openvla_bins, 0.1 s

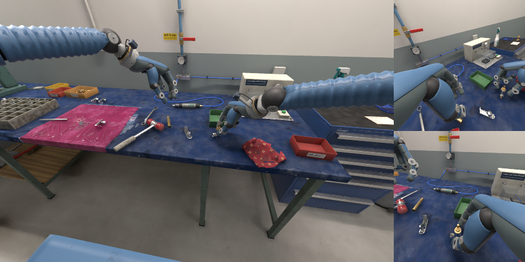R 122 -12 744, -47 69 55, 7 -59 80, 24, tips 26 40 198, 28 110 200, 11 70 120, -18 65 106. L -150 -178 731, 33 85 40, -49 52 -70, 36, tips 26 -44 198, 41 -105 200, 11 -106 199, -18 -65 106. Camera 491, 0 -80 -59

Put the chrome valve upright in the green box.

128 128 128 128 128 128 40 128 128 128 128 128 128 128 128 128 128 128 128 128 128 128 128 128 128 61 128 128 128 128 128 128 128 128 128 128 128 128
